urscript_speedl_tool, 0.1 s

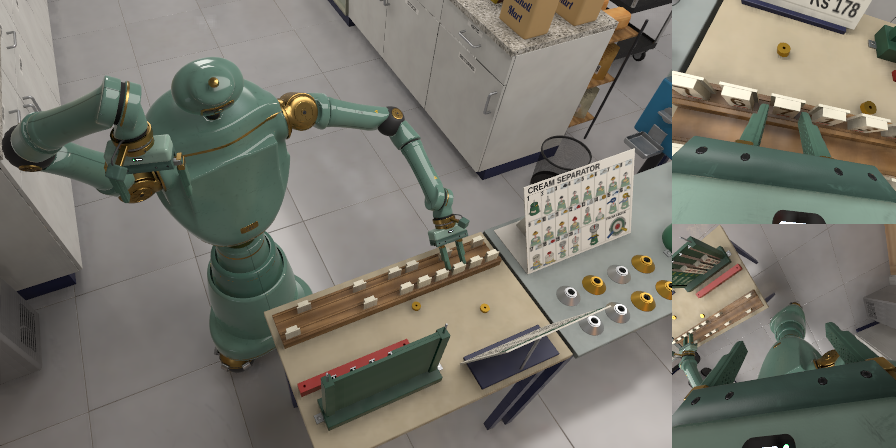R -353 731 640, 2 100 -5, -99 2 -13, 110. L 370 1311 850, 28 70 -66, -92 0 -39, 43. Base. Camera 1364, 0 79 61, 100 0 0

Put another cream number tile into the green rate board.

speedl(in_tool([0.000, 0.000, 0.000, 0.00, 0.00, 0.00]), a=5) # right
rq_move(0) # right
speedl(in_tool([0.000, 0.000, 0.000, 0.00, 0.00, 0.00]), a=5) # left
rq_move(156) # left
set_base([0.000, 0.000, 0.00])
